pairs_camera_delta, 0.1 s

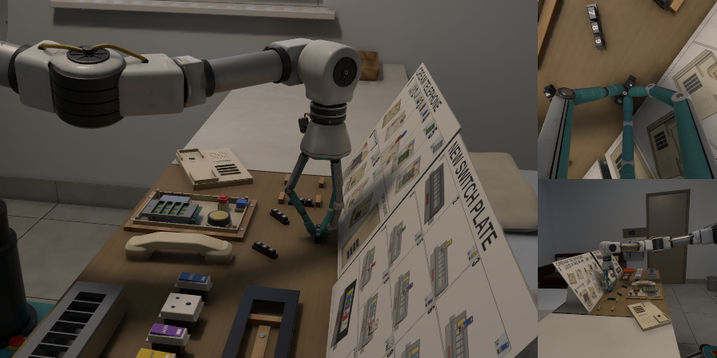R 92 89 1057, -2 92 40, 99 6 -9, 7, tips 0 -13 199, 5 5 199, -7 5 198. Camera 1295, 2 -92 -40

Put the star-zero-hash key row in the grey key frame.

position x=-1 y=-12 z=-5 grip=-6 thumb thumb_x=+0 thumb_y=+5 thumb_z=-2 index index_x=-3 index_y=-5 index_z=-1 middle middle_x=+2 middle_y=-3 middle_z=-1
